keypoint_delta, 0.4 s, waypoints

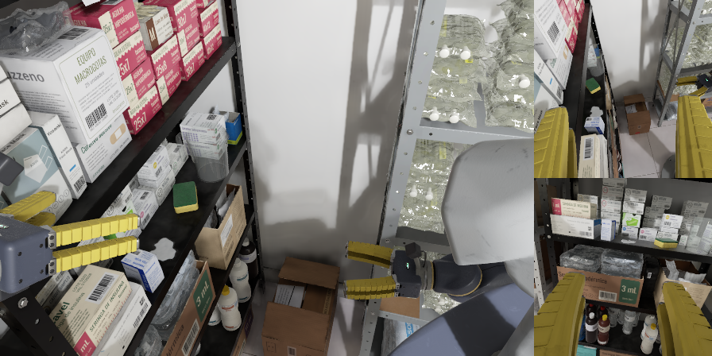R 138 761 562, -98 6 18, 18 -1 98, 85. L -252 375 374, 32 48 81, 93 -1 -36, 110. Camera 805, -4 65 76, 100 6 0

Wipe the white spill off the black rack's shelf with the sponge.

R371545543496492583553525551 L500500500500500500500500500
